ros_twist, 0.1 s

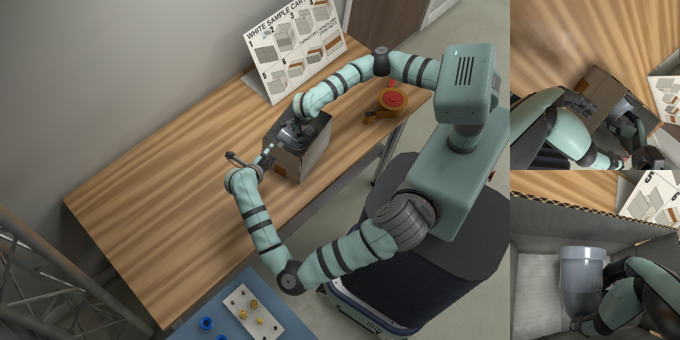R 478 6 106, -31 32 -90, 63 -64 -44, 49, tips 14 9 104, 17 72 105, 3 69 105. L 487 156 221, 1 -100 1, -9 1 100, 66, tips 13 0 104, 18 -79 105, 3 -78 106. Base. Camera 59 761 1419, 31 -38 -87, -81 -58 -4

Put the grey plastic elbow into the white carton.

right_twist: {linear: {x: -0.002, y: 0.000, z: -0.150}, angular: {x: 0.00, y: 0.00, z: 0.00}}
right_gripper: {position: 0.034}
right_thumb: {thumb_x: 0.000, thumb_y: 0.000, thumb_z: 0.000}
right_index: {index_x: 0.000, index_y: 0.000, index_z: 0.000}
right_middle: {middle_x: 0.000, middle_y: 0.000, middle_z: 0.000}
left_twist: {linear: {x: 0.000, y: 0.000, z: 0.000}, angular: {x: 0.00, y: 0.00, z: 0.00}}
left_gripper: {position: 0.066}
left_thumb: {thumb_x: 0.000, thumb_y: 0.000, thumb_z: 0.000}
left_index: {index_x: 0.000, index_y: 0.000, index_z: 0.000}
left_middle: {middle_x: 0.000, middle_y: 0.000, middle_z: 0.000}
cmd_vel: {linear: {x: 0.000, y: 0.000}, angular: {z: 0.00}}
